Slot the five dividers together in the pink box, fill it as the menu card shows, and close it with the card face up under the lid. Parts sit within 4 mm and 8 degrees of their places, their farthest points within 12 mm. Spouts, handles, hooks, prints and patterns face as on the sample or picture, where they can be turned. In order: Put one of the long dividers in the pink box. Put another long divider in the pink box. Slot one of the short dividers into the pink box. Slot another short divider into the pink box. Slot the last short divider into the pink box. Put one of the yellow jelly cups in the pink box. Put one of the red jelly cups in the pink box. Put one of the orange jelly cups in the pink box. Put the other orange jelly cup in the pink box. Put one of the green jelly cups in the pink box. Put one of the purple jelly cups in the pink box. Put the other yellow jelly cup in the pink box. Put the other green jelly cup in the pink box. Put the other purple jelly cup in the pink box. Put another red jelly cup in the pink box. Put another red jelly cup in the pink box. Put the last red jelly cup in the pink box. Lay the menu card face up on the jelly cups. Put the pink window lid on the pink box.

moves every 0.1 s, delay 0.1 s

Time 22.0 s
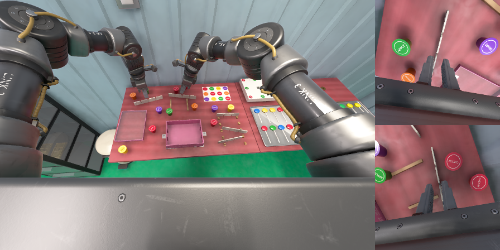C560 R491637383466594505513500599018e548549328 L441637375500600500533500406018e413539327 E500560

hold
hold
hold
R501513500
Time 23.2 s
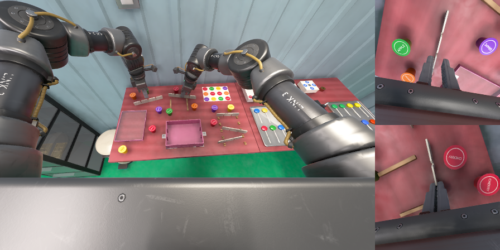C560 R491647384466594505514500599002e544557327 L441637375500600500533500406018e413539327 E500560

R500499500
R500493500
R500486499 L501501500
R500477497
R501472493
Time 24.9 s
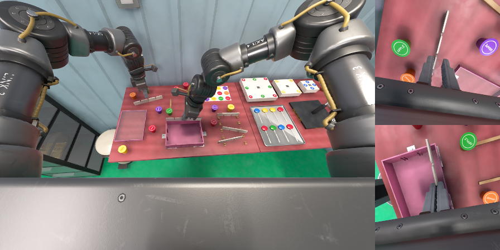C560 R495631328466594500498499600002e573535328 L441637375500600500533500406018e413539327 E500560

R502506465499497500500
R501504478
R501502490
R500501497500499500500
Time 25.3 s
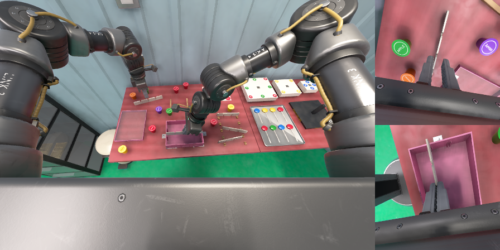C560 R496633313466594498494500600002e572537328 L441637375500600500533500406018e413539327 E500560

hold
hold
R500502501 L499507500
R500504502500501500500 L499513501
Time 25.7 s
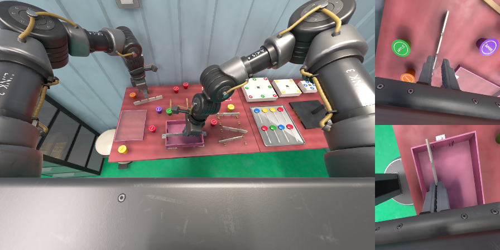C560 R496634312466594497493500600002e571537328 L441637375500600500533500406018e413539327 E500560

R500511502 L499517500500501499500
R500518502 L500516501
R500521501 L500514500
R500519500e495513501 L500512500
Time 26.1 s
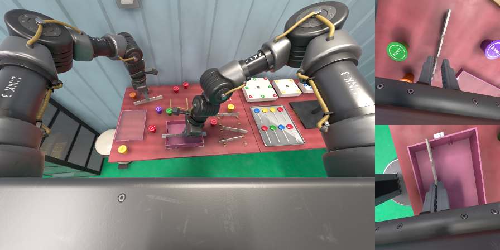C560 R496638313466594498494500600002e571541329 L441643375501600500532499405018e414543327 E500560

R500515500e496510501 L500509500e499510501
R501511499500500500516 L500508499501500500482e498512500
Le497507500
R500502500
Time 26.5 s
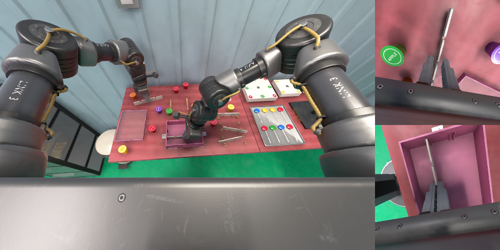C560 R496645313466594497494500600002e570547329 L441648375501600500532500405015e414548327 E500560

L500501500
L500500500
R500496500 L500494500
R501491500 L500487500
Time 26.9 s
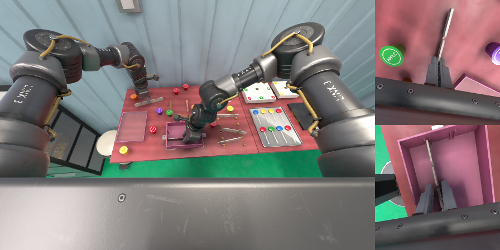C560 R496648313466594498494500600018e570549329 L441650375501600501532500405002e413551328 E500560

R503485502501500499500 L502477498
R508481504501500498500 L506471494
R520480511500500496500 L514470487499502501500
R534482519500500495500 L524475478499503500500
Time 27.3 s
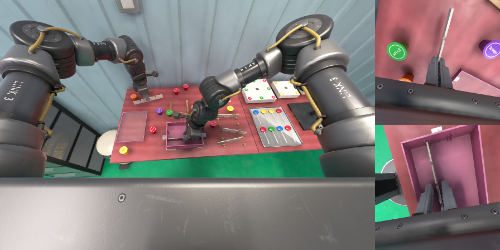C560 R497643314467594498494500600018e571544329 L442643374501600501532501405002e411546327 E500560

R550486530500501492500 L536483467499505500500
R560492535500501491500 L544489460500506500500
R565496538500501489500 L548494454500507500500
R567499538501501489500 L550496452500507500500
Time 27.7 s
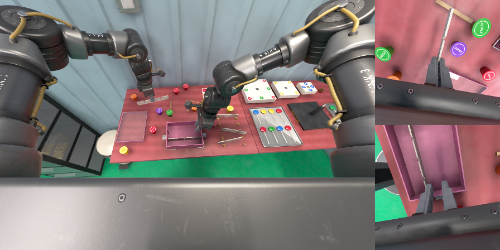C560 R514637324476597499495500600018e583536327 L454635363500600500527500404002e412540327 E500560

R566501539501501489500 L550498452499507500500e526496503
R565504538501501489500e528501489 L550501453499507500500
R561506535501501489500e522507492 L550503453499507500500
R553506531501501491500e519512495 L550504454499507500500
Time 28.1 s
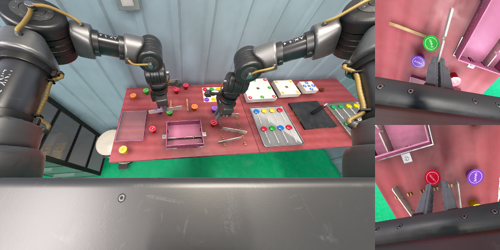C560 R540635339490599499496500600018e595531322 L473632344500600501517500401002e421536328 E500560

R538507522500501493500e511511498 L544506458499506500500
R524506514500500495500 L537507464500505500500
R510502507 L526506475500504499500
L516504484
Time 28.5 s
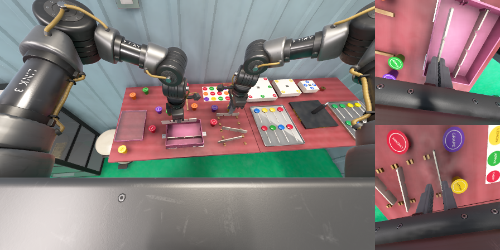C560 R557637348499600499497501600018e600534321 L491633328500600500509500400002e436538329 E500560

L507502493
hold
L500500500
hold
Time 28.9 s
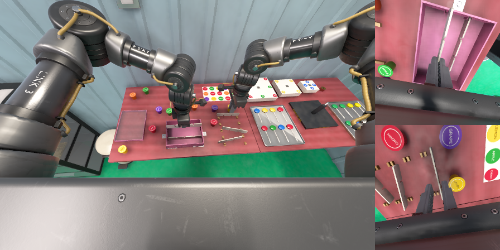C560 R558637349500600500497500600018e600534321 L495635323501600500507500400002e440539329 E500560

hold
R498507500 L499503501500501500500
R496514500 L498508501
R497517500500501500500 L498515501
R498516501 L499519501
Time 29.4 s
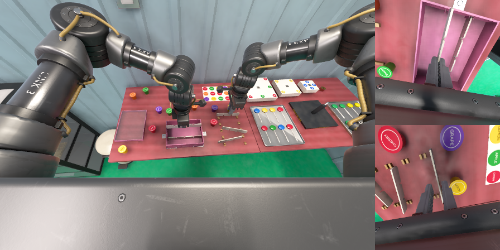C560 R557641349500600500497500600018e599535322 L495636324501600500506500400002e440540329 E500560

R500514500 L500521501
R500512499 L500519500
R500509500 L500515499
R500507500500500500482 L500510499500500500516
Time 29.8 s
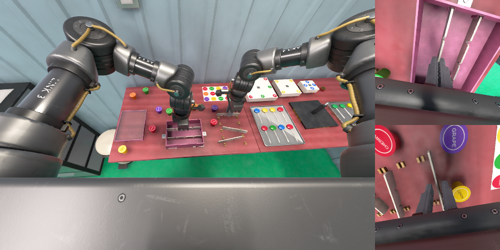C560 R557646349500600500497500600018e598540322 L495644324501600500506500400002e441546330 E500560

L500506500
hold
hold
R500499500 L500499500
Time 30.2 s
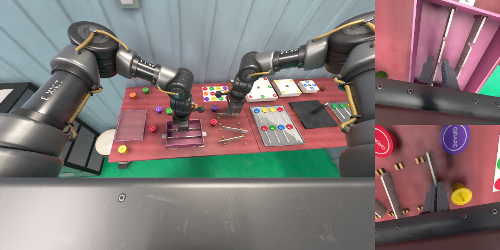C560 R557647349500600500497500600002e598541323 L495646324501600500506500400018e441548330 E500560

R500493500 L500495500
R499486500 L499490499
R496477498500502500500 L497483498500501499500
R492472495500506500500 L492479497500502499527
